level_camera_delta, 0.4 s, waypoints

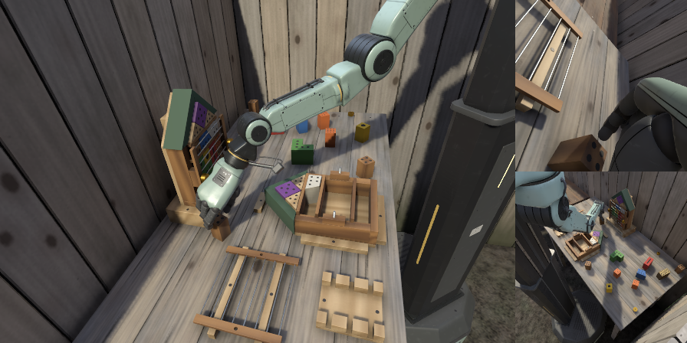R -163 561 569, -27 94 20, -59 0 -81, 31, tips 20 21 149, 20 91 150, 8 52 90, -13 48 80. Base. Camera 637, -6 59 80, 99 10 0

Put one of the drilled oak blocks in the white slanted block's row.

R500512500500500500501t500500500i500500500m500500500r500500500 B500500500
